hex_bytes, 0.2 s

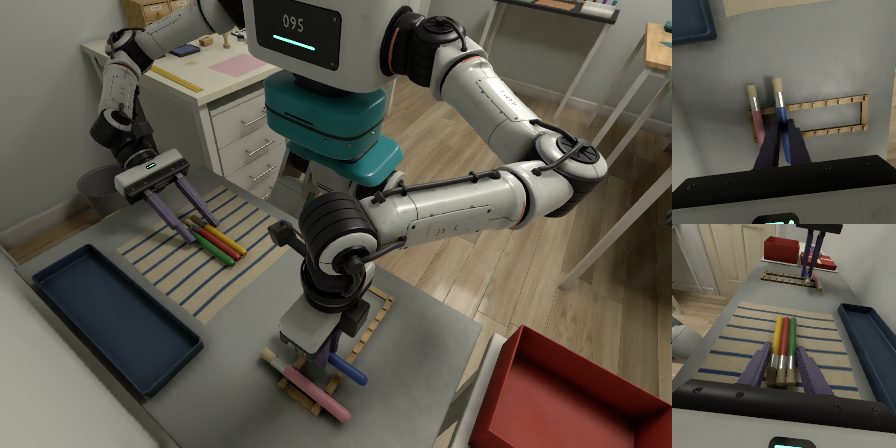R -240 504 464, 68 55 -49, -59 0 -81, 48. L 15 485 212, 0 100 0, 57 0 82, 15. Base. Camera 523, 5 71 70, 100 -6 0

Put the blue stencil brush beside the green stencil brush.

800800800800800800A0C94B83E6E5800800800FFF800800800
